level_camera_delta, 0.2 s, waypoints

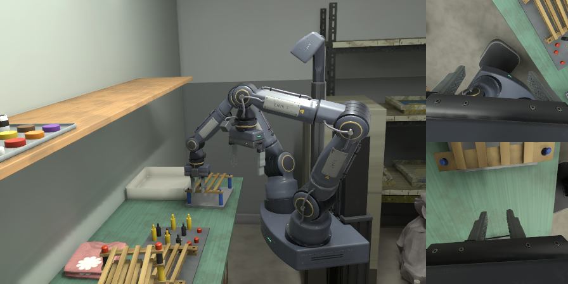R -97 666 1791, 0 100 1, 97 0 -23, 33. L 88 383 1212, 0 100 0, -62 0 79, 110. Base. Camera 793, -1 24 97, 100 4 0

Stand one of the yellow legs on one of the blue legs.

R486504443500500500500 L500500500500500500500
